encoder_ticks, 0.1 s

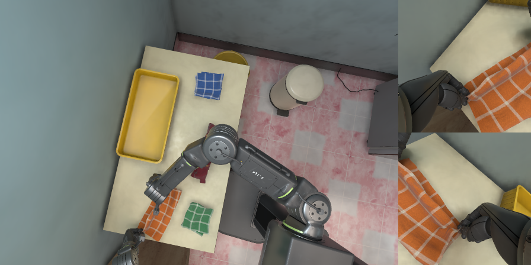R joints 99 24 -123 89 90 -55 68, 526 -89 33, -45 5 -89, 89 -3 -45, 0, tips 14 44 101, 19 47 107, 3 36 104, -11 38 102, -23 40 92. L joints 96 28 -119 80 96 -54 45, 556 119 34, -46 -2 -89, -88 14 45, 0, tips 11 -45 101, 19 -42 106, 2 -39 106, -11 -38 102, -23 -40 92. Torso joints 663. Base. Camera 418 -282 995, 2 -7 -100, -96 -27 0
3173,2325,647,3058,3069,1421,2819,0,14,44,101,19,47,107,3,36,104,-11,38,102,-23,40,92,3136,2361,689,2963,3136,1432,2563,0,11,-45,101,19,-42,106,2,-39,106,-11,-38,102,-23,-40,92,663,0,0,2048

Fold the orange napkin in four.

3150,2312,660,3001,3106,1407,2763,0,16,63,90,16,26,97,4,31,101,-11,39,102,-23,41,92,3112,2336,700,2898,3166,1411,2517,0,16,-64,90,16,-24,97,5,-29,101,-11,-39,102,-23,-41,92,663,0,0,2048
